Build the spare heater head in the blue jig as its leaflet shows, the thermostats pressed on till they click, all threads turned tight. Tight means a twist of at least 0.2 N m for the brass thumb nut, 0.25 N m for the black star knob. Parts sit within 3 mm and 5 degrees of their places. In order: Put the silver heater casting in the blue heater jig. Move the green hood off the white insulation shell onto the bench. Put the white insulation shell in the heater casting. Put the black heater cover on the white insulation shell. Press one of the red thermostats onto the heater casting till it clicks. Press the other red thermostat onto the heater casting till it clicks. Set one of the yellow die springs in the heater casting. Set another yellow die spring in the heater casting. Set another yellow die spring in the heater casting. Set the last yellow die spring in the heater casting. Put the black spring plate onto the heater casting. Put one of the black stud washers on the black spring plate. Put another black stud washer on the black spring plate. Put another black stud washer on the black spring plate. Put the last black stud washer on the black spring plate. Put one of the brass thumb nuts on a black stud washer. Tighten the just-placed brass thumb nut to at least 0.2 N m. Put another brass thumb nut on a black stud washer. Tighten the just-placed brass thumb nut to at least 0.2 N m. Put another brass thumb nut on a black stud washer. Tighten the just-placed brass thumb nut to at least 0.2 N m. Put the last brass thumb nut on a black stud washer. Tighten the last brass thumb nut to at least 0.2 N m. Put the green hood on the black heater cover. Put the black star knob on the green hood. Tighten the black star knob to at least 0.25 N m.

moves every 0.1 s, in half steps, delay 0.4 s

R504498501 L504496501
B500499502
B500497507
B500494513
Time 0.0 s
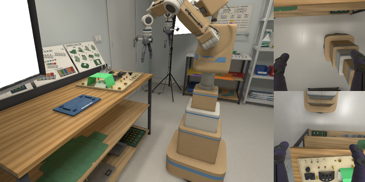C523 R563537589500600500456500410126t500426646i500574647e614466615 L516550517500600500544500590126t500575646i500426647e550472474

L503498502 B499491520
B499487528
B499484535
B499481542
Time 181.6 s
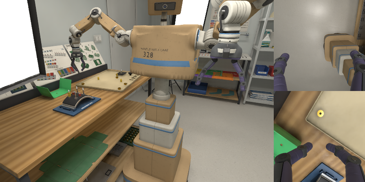C523 R378581570500600500597500523028t500477646i500522647e428481572 L575550385500600500410500543126t500575646i500426647e618472418

hold
R502496497
hold
hold
hold
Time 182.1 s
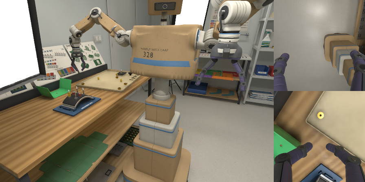C523 R378581570500600500597500524028t500477646i500522647e428481572 L575551385500600500410500543126t500575646i500426647e618472418

B497500500
B487500500
B474500500
B460501500
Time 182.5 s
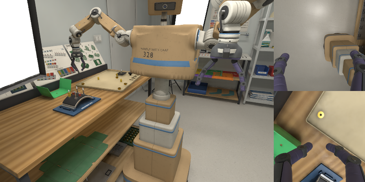C523 R378581569500600500597500524028t500477646i500522647e427480572 L575551385500600500410500543126t500575646i500426647e618472418

B448501500
B441500500
B437500500
B437501500
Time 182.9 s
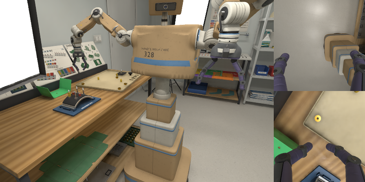C523 R383581580500600500597500523028t500477646i500522647e432480581 L581550396500600500410500543126t500575646i500426647e623472427

B439501501
B445501501
B457500500
B469500500
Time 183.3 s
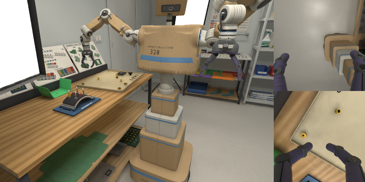C523 R393581601500600500597500524028t500477646i500522647e443481603 L591550416500600500410500543126t500575646i500426647e633472449

B484500500
hold
hold
hold
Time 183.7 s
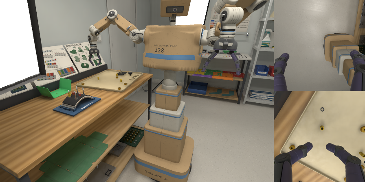C523 R402581619500600500597500524028t500477646i500522647e451481620 L600550435500600500410500543126t500575646i500426647e641472466

hold
hold
hold
hold
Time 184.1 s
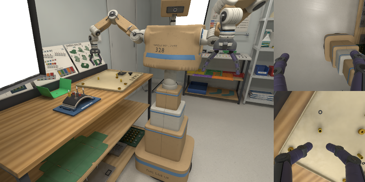C523 R402581618500600501597500524028t500477646i500522647e451481621 L599551434500600501410500543126t500575646i500426647e642472467

R503514500
R504534501
R503550502
R503562502
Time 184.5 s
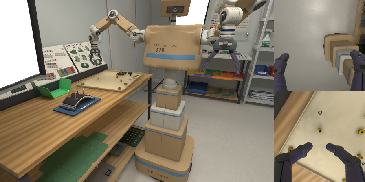C523 R402581618500600500597500524028t500477646i500522647e451480621 L600550434500600500410500543126t500575646i500426647e642472467

R504566501
R504566501
R504564501
R503562500
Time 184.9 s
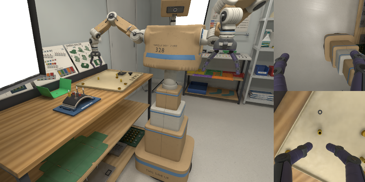C523 R402593618500600500597500524028t500477646i500522647e448486622 L600550434500600500410500543126t500575646i500426647e642472467

R503556500
R503548502
R504534501
R503522500
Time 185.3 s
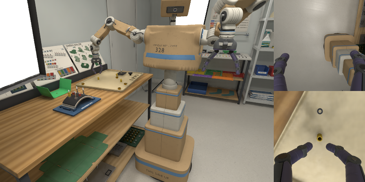C523 R402607618500600500597499524028t500477646i500522647e444495622 L600551434500600500410500543126t500575646i500426647e642472467

R502510501
hold
hold
hold
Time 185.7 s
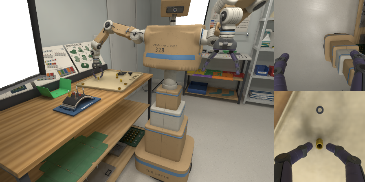C523 R402614618500600500597500524028t500477646i500522647e441501621 L600551434500600500410500543126t500575646i500426647e642472467

hold
hold
R503496502
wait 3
Rt500505500i500495500
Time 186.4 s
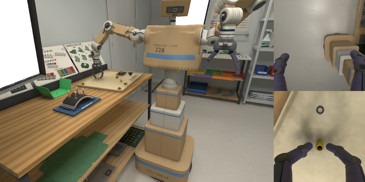C523 R402614619500600500597500524028t500477646i500522647e441501621 L600551434500600500410500543126t500575646i500426647e642472467

hold
Rt500505500i500495500
Rt500505500i500495500
Rt500505500i500495500
Rt500505500i500495500
Rt500502499i500496499
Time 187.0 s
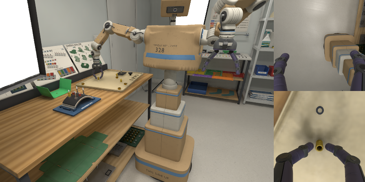C523 R402614619500600500597500524020t500482646i500518647e441501621 L600551434500600500410500543126t500575646i500426647e642472467

Rt500507497i500489495
Rt500511495i500482492
Rt500513494i500481491
R502486501t500513494
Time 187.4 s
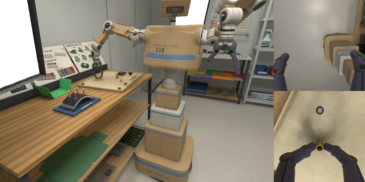C523 R402614619500600500597500524013t500485647i500515647e441501621 L600551434500600500410500543126t500575646i500426647e642472467

R503466500
R504438501
R503410502
R504394495
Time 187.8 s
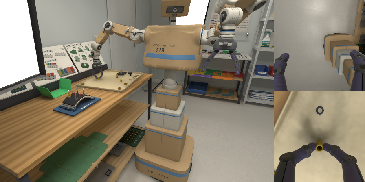C523 R402613619500600500597500524010t500487645i500513646e441501621 L599551434500600500410500543126t500575646i500426647e642472467

R507386480
R511398458
R516416435
R522442414e509472484
